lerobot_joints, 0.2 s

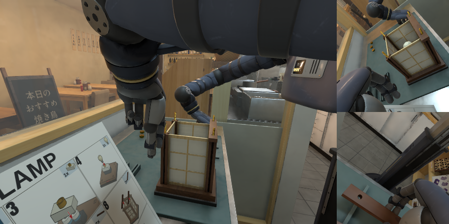R joints 55 49 -80 103 98 -95 -114, 350 -214 77, 0 0 -100, -97 22 0, 17, tips 15 31 124, 24 63 125, 7 63 125, -10 42 57, -22 42 51. L joints 72 55 -69 90 111 -76 -59, 521 229 244, 0 0 -100, 0 100 0, 20, tips 15 -29 124, 24 -65 125, 6 -64 125, -10 -40 66, -21 -39 60. Torso joints 765. Base. Camera 482 520 380, 4 -97 -24, -100 -5 2
{"right_j1.pos": 55.5, "right_j2.pos": 48.6, "right_j3.pos": -79.5, "right_j4.pos": 102.8, "right_j5.pos": 98.3, "right_j6.pos": -94.8, "right_j7.pos": -114.4, "right_grip.pos": 18, "right_thumb_x.pos": 15.4, "right_thumb_y.pos": 31.1, "right_thumb_z.pos": 124.1, "right_index_x.pos": 24.0, "right_index_y.pos": 62.8, "right_index_z.pos": 125.0, "right_middle_x.pos": 6.6, "right_middle_y.pos": 63.1, "right_middle_z.pos": 125.0, "right_ring_x.pos": -10.0, "right_ring_y.pos": 41.7, "right_ring_z.pos": 57.0, "right_little_x.pos": -21.6, "right_little_y.pos": 41.5, "right_little_z.pos": 51.5, "left_j1.pos": 71.9, "left_j2.pos": 55.1, "left_j3.pos": -68.7, "left_j4.pos": 90.4, "left_j5.pos": 111.2, "left_j6.pos": -76.4, "left_j7.pos": -59.4, "left_grip.pos": 21, "left_thumb_x.pos": 14.8, "left_thumb_y.pos": -29.2, "left_thumb_z.pos": 124.1, "left_index_x.pos": 23.6, "left_index_y.pos": -64.6, "left_index_z.pos": 125.2, "left_middle_x.pos": 6.5, "left_middle_y.pos": -64.2, "left_middle_z.pos": 125.1, "left_ring_x.pos": -9.8, "left_ring_y.pos": -40.3, "left_ring_z.pos": 66.0, "left_little_x.pos": -21.4, "left_little_y.pos": -39.1, "left_little_z.pos": 59.6, "t1.pos": 764.8, "forward.pos": 0.0, "left.pos": 0.0, "turn_left.pos": 0.0}

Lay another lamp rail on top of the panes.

{"right_j1.pos": 59.1, "right_j2.pos": 46.4, "right_j3.pos": -77.3, "right_j4.pos": 103.7, "right_j5.pos": 101.8, "right_j6.pos": -98.5, "right_j7.pos": -110.2, "right_grip.pos": 2, "right_thumb_x.pos": 17.2, "right_thumb_y.pos": 49.0, "right_thumb_z.pos": 118.4, "right_index_x.pos": 22.6, "right_index_y.pos": 53.6, "right_index_z.pos": 122.0, "right_middle_x.pos": 6.0, "right_middle_y.pos": 55.1, "right_middle_z.pos": 121.8, "right_ring_x.pos": -10.1, "right_ring_y.pos": 41.7, "right_ring_z.pos": 56.8, "right_little_x.pos": -21.1, "right_little_y.pos": 41.0, "right_little_z.pos": 51.9, "left_j1.pos": 71.9, "left_j2.pos": 55.1, "left_j3.pos": -68.7, "left_j4.pos": 90.3, "left_j5.pos": 111.3, "left_j6.pos": -76.4, "left_j7.pos": -59.5, "left_grip.pos": 21, "left_thumb_x.pos": 14.7, "left_thumb_y.pos": -29.1, "left_thumb_z.pos": 124.5, "left_index_x.pos": 23.3, "left_index_y.pos": -64.5, "left_index_z.pos": 125.7, "left_middle_x.pos": 6.5, "left_middle_y.pos": -64.1, "left_middle_z.pos": 125.1, "left_ring_x.pos": -9.9, "left_ring_y.pos": -40.2, "left_ring_z.pos": 65.3, "left_little_x.pos": -20.8, "left_little_y.pos": -39.2, "left_little_z.pos": 59.1, "t1.pos": 764.8, "forward.pos": -0.1, "left.pos": 0.0, "turn_left.pos": 0.0}
